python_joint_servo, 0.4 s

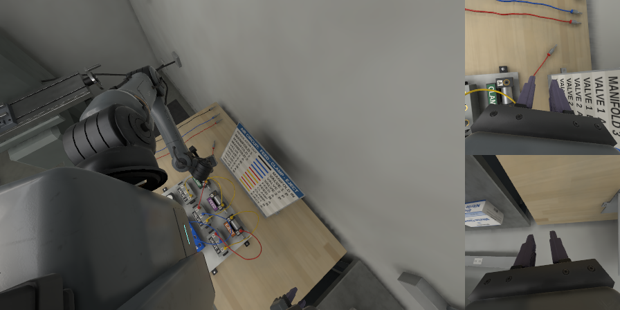R joints -49 22 -5 130 7 -38 4, 299 -276 216, 68 1 -73, -18 97 -16, 31. L joints 13 65 -96 123 40 -85 -35, 177 367 150, 19 48 -86, 98 -1 21, 31. Torso joints 738. Base. Head 68 69. Camera 181 52 965, 14 34 -93, 93 -37 0
right.servo_j([-0.856, 0.391, -0.090, 2.267, 0.123, -0.655, 0.072])
right.gripper.move(0.031)
left.servo_j([0.226, 1.141, -1.683, 2.144, 0.696, -1.482, -0.620])
left.gripper.move(0.031)
torso.move(0.738)
base.move(0.000, 0.000, 0.000)
head.move(1.186, 1.201)

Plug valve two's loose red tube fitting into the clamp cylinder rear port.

right.servo_j([-0.859, 0.392, -0.088, 2.271, 0.121, -0.657, 0.074])
left.servo_j([0.613, 0.970, -2.164, 1.832, 0.384, -1.536, -0.500])
torso.move(0.737)
head.move(1.185, 1.201)
